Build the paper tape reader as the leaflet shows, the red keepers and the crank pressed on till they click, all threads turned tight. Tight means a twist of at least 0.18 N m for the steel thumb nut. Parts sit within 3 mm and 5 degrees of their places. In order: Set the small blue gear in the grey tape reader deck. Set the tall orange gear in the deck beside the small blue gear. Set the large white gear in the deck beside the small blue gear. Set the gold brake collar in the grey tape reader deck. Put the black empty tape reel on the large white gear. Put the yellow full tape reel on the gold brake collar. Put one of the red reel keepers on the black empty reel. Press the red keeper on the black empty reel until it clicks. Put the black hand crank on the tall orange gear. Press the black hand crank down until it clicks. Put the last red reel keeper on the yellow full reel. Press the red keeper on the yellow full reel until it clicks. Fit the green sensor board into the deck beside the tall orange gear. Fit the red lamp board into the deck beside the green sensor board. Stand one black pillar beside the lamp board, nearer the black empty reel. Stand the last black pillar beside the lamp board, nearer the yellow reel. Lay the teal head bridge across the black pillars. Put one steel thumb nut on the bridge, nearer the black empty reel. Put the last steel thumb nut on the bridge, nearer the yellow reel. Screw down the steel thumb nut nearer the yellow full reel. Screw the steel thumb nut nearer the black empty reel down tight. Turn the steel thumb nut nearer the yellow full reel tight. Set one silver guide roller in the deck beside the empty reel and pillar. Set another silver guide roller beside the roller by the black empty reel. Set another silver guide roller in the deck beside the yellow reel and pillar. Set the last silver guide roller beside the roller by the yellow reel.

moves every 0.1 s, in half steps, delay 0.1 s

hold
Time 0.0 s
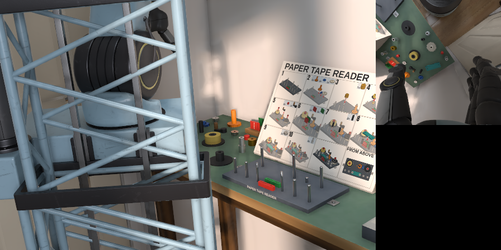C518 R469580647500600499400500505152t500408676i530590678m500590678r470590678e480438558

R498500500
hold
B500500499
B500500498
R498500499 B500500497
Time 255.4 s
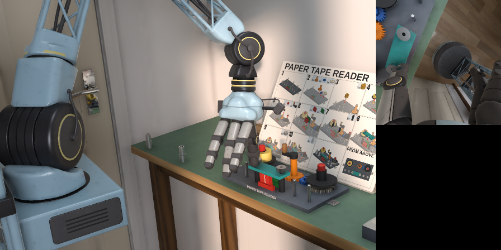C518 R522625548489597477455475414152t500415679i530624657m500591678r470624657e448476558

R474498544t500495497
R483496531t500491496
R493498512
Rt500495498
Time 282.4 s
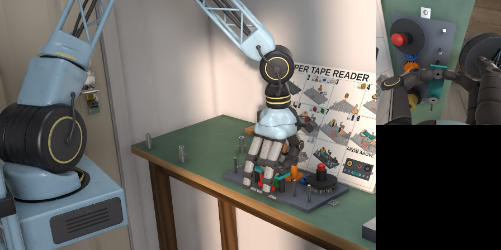C518 R547636553499600501426500432017t500478657i530594676m500518659r470595676e468483558

R500496498500554500500
R500496498500550500500
R500496498500534500500
hold
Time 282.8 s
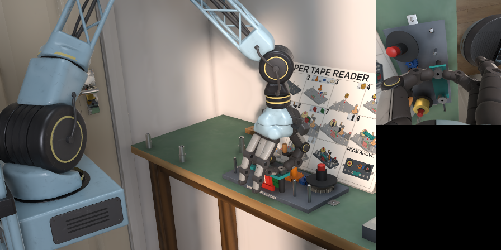C518 R547636553499600501409499459017t500478657i530594676m500518660r470595676e466485563

hold
hold
Rt500510495m500482491
Rt500499500m500499500
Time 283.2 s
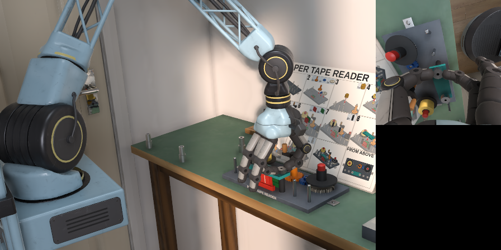C518 R547636553499600500406499465017t500478657i530594676m500518660r470595676e465486564

Rm500499500
Rm500500499
Rt500500499m500500499
Rt500500499m500500499
Rt500496499i500502499m500504499r500502499
Rt500493500i500515492m500508499r500515492
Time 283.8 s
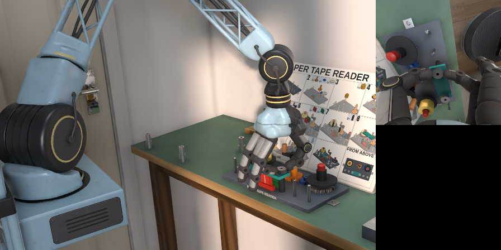C518 R547636552499600500406499465022t500475657i530594676m500520660r470595676e465486563

Rt500492500i500517491r500517491
Rt500497500i500517490m500504500r500516490
Rt500501501i500515490r500516489
Ri500513490r500513490
